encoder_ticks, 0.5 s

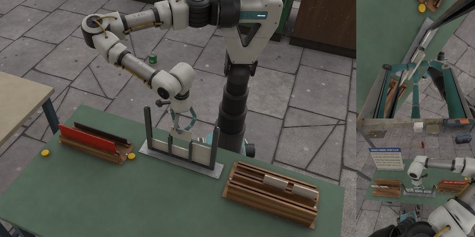R joints 86 75 -100 130 -99 81 76, 313 -262 190, -3 0 -100, -94 35 3, 13, tips 0 -6 199, 14 9 199, -13 8 199. Torso joints 420. Base. Camera 1214 -247 1223, -68 -2 -73, -3 100 0
3027,2899,914,3524,924,2972,2915,13,0,-6,199,14,9,199,-13,8,199,420,0,0,2048

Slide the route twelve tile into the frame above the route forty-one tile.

2962,2882,887,3498,853,2908,2922,0,0,1,197,14,4,199,-12,4,199,420,0,0,2048
